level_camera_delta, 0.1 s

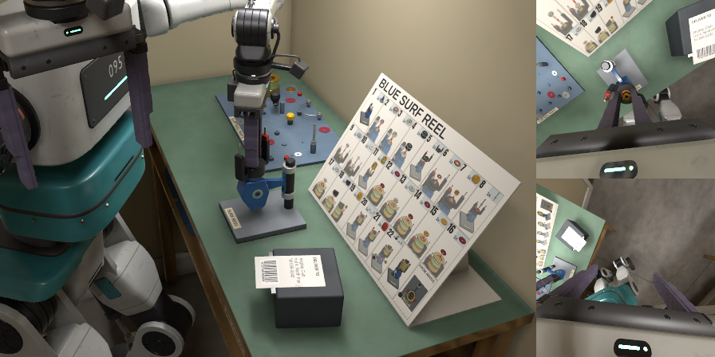R -199 352 560, 0 100 0, -78 0 -63, 128. L -21 602 957, 0 100 1, -14 1 -99, 24. Base. Camera 757, 1 56 83, 100 -1 0

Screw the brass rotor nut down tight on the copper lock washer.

R500500500 L500500500501449500500 B500500500
